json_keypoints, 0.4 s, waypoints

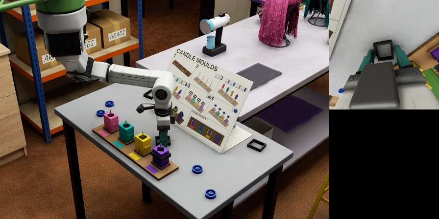R 673 -62 879, 0 0 -100, -63 -78 0, 62. Base. Camera -291 -1131 1944, 57 62 -54, 74 -67 0
{"arm": {"points": [673.4, -61.6, 998.5, 699.3, -29.9, 878.5, 647.6, -94.1, 878.6]}, "base": [0.0, 0.0, 0.000]}

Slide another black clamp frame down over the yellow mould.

{"arm": {"points": [673.2, -62.4, 995.8, 682.1, -51.2, 875.8, 663.9, -73.7, 875.8]}, "base": [0.2, 0.0, 0.000]}
